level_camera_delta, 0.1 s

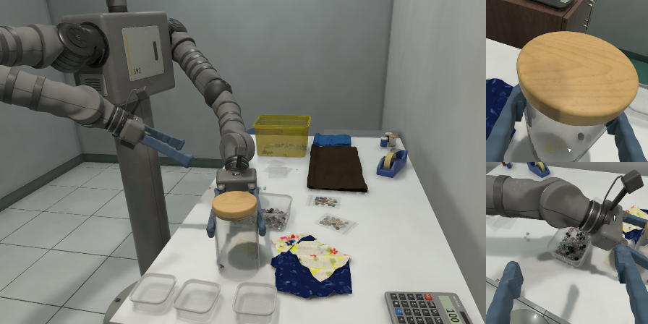R -172 321 883, 78 57 25, 30 0 -95, 120. L -39 450 710, -2 46 -89, -100 0 2, 101. Camera 558, -2 37 93, 100 5 0

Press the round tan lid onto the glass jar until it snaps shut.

R500500500 L501502501500500500523
